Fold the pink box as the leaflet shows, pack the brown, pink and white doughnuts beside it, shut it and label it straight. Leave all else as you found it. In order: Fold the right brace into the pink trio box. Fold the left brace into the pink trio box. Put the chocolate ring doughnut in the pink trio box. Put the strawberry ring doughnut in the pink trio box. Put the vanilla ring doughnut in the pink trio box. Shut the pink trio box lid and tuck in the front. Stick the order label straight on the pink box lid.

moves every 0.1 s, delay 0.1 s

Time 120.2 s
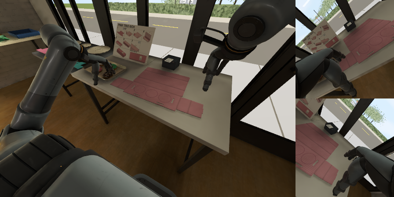C545 R557553331500600500545500589096t517487622i529606624m506607625r482607621e613529254 L444572363500600499455499411096t517513622i529394623m506393625r482393621e393583288 E527545

hold
R500498500 L500498500
R500494500e500494500 L500494500e500495500
R500489500e500488500 L500489500e500489499
R500484499e500483500 L500484499e500483499
R500479499e500480500 L500480499e500480500
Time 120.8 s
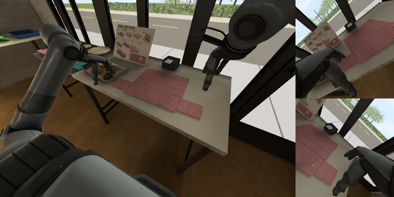C545 R557553331500600500545500589096t517487622i529606624m506607625r482607621e612530254 L444572363500600499455499411096t517513622i529394623m506393625r482393621e393584288 E527545

R500474500e499477500 L500474500e500477502
R500474500e499477500 L500473500e500476503
R500477500e500479500 L500477500e500478501
R500479500e500479500 L500479500e500479500
R500480500e500479500 L500480500e500479500
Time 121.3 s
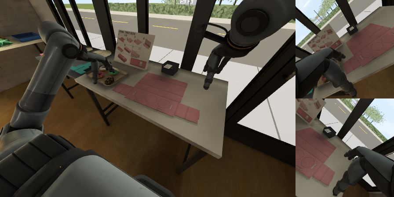C545 R557551331500600500545500589096t517487622i529606624m506607625r482607621e612529255 L444571363500600499455499411096t517513622i529394623m506393625r482393621e393584289 E527545

R500479500e500479500 L500479500e500479500
R500480500e500480500 L500480500e500479499
R500480499e500480500 L500479500e500479500
R500479499e500480500 L500479500e500480501
R500479500e500480500 L500480500e500481500
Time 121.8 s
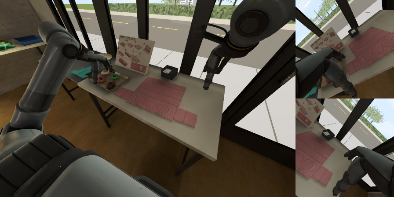C545 R557551331500600500545500589096t517487622i529606624m506607625r482607621e612529255 L444571363500600499455499411096t517513622i529394623m506393625r482393621e393583289 E527545

R500480500e500480500 L500480500e500480500
R500481500e500480500 L500481500e500480499
R500480500e500480500 L500480499e500480500
R500480500e500480500 L500480499e500480500
R500482500e501481500 L500481500e500481500
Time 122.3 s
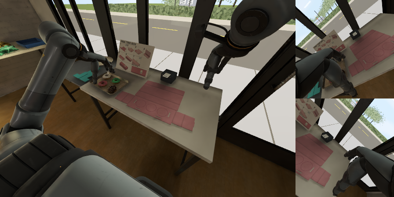C545 R557551331500600500545500589096t517487622i529606624m506607625r482607621e612529255 L444570363500600499455499411096t517513622i529394623m506393625r482393621e393583289 E527545

R500481500e501480500 L500480500e500480500
R501480500e500480500 L500480500e500480500
R500480499e500480500 L500480500e500480500
R500483499e501481500 L500483500e500482498
R500488500e501485499 L500489500e500486496
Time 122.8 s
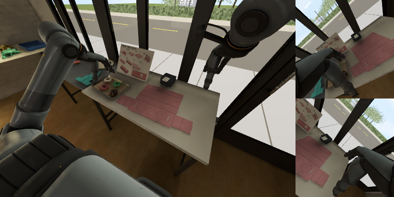C545 R557552331500600500545500589096t517487622i529606624m506607625r482607621e612529255 L444571363500600499455499411096t517513622i529394623m506393625r482393621e393584289 E527545

L500495500
R500499500
hold
hold
hold
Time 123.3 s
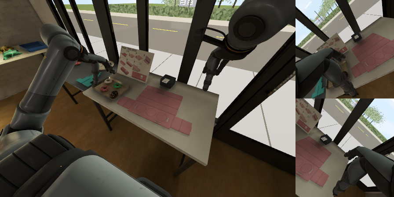C545 R557553331500600500545500589096t517487622i529606624m506607625r482607621e612529254 L444572363500600499455499411096t517513622i529394623m506393625r482393621e393583288 E527545

L500499499
B500500503
B500500509
B500500518
B501500527
B501500535
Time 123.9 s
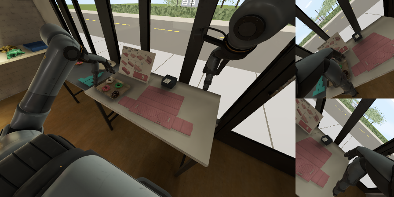C545 R557553331500600500545500589096t517487622i529606624m506607625r482607621e612529254 L444572363500600499455499411096t517513622i529394623m506393625r482393621e392583288 E527545

L498500500 B501500542
R499500501 B501500549
R499499500 B501500555
R499499500 B501500562
B501500567
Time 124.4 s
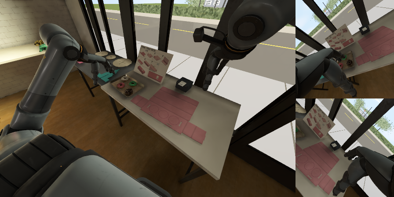C545 R557553331500600500545500589096t517487622i529606624m506607625r482607621e612529255 L444572362500600499455499411096t517513622i529394623m506393625r482393621e393583288 E527545

L499500499 B502500571
B502500575
B502500579
R499500500 B501500583
L499499499 B501500585
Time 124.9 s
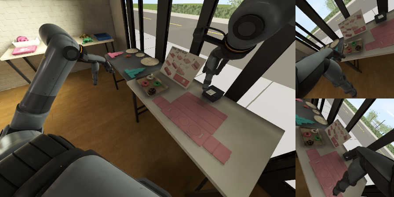C545 R556553331500600500545500589096t517487622i529606624m506607625r482607621e612529255 L444572362500600499455499411096t517513622i529394623m506393625r482393621e393583287 E527545

B502500585
B502500585
B502500584
B502500583
B502500580
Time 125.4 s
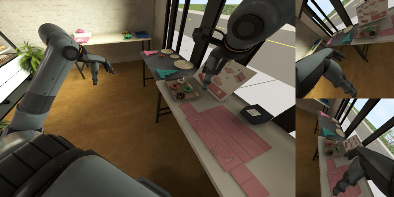C545 R556553331500600500545500589096t517487622i529606624m506607625r482607621e612529255 L444572362500600499455499411096t517513622i529394623m506393625r482393621e393583287 E527545

B501500576
L500500500 B501500571
B501500567
B502500562
R501500499 B502500555
